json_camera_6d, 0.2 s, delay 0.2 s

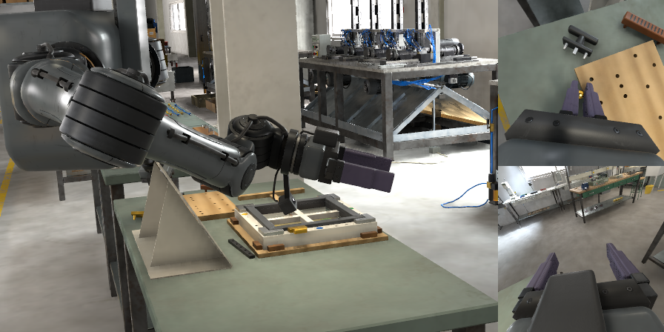R 202 11 1116, 97 23 -10, -15 21 -97, 94. L -267 91 2348, 19 74 64, 96 0 -28, 14. Base. Camera 575, -6 -98 -20
{"right": {"position": [0.202, 0.011, 1.116], "rotation": [0.198, -0.952, -0.232, -0.147, 0.205, -0.968], "gripper": 0.094}, "left": {"position": [-0.267, 0.091, 2.348], "rotation": [0.207, -0.671, 0.712, 0.960, -0.001, -0.279], "gripper": 0.014}, "base": [0.000, 0.000, 0.000]}

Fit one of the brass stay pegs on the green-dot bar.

{"right": {"position": [0.202, 0.011, 1.116], "rotation": [0.198, -0.952, -0.232, -0.147, 0.205, -0.968], "gripper": 0.094}, "left": {"position": [-0.268, 0.065, 2.343], "rotation": [0.206, -0.671, 0.712, 0.960, -0.001, -0.279], "gripper": 0.000}, "base": [0.000, 0.000, 0.000]}
